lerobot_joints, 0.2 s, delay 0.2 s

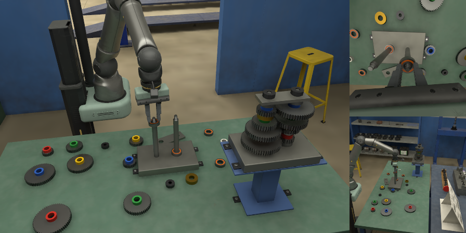R joints 45 24 -30 97 13 63 4, 225 -474 211, 0 0 -100, -99 -11 0, 25. Torso joints 477. Base. Camera 170 -1362 797, 12 83 -55, 99 -16 -2
{"j1.pos": 45.3, "j2.pos": 23.6, "j3.pos": -30.4, "j4.pos": 96.6, "j5.pos": 13.0, "j6.pos": 63.4, "j7.pos": 4.3, "grip.pos": 22, "t1.pos": 477.3, "forward.pos": 0.0, "left.pos": 0.0, "turn_left.pos": 0.0}

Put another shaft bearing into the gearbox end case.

{"j1.pos": 45.4, "j2.pos": 24.6, "j3.pos": -30.0, "j4.pos": 97.8, "j5.pos": 13.7, "j6.pos": 61.3, "j7.pos": 3.9, "grip.pos": 22, "t1.pos": 477.1, "forward.pos": 0.1, "left.pos": 0.0, "turn_left.pos": 0.0}
